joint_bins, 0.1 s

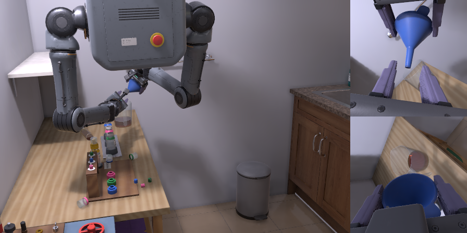R joints 11 -1 -21 101 9 -66 61, 601 -73 277, 69 16 -71, -49 -60 -62, 88. L joints -6 6 -32 92 11 6 129, 529 9 240, 93 -37 1, -22 -56 -80, 42. Torso joints 657. Base. Camera -1284 207 717, 92 -24 -31, -27 -96 -3

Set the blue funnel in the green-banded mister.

128 128 128 128 128 129 128 230 126 129 127 129 129 129 128 113 129 128 128 128
